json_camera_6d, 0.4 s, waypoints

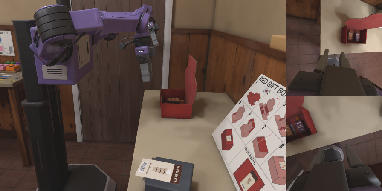R 18 -76 897, 16 94 31, -17 33 -93, 62. L 80 -314 1363, 30 95 -5, -19 1 -98, 34. Base. Camera 1245, 2 -94 -34
{"right": {"position": [0.018, -0.076, 0.897], "rotation": [0.973, -0.093, -0.209, -0.168, 0.331, -0.929], "gripper": 0.062}, "left": {"position": [0.080, -0.314, 1.363], "rotation": [0.933, -0.308, -0.185, -0.192, 0.009, -0.981], "gripper": 0.034}, "base": [0.000, 0.000, 0.000]}

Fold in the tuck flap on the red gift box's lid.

{"right": {"position": [0.020, -0.077, 0.898], "rotation": [0.973, -0.093, -0.209, -0.168, 0.330, -0.929], "gripper": 0.062}, "left": {"position": [0.081, -0.313, 1.364], "rotation": [0.934, -0.307, -0.185, -0.191, 0.008, -0.982], "gripper": 0.034}, "base": [-0.020, 0.001, -0.074]}
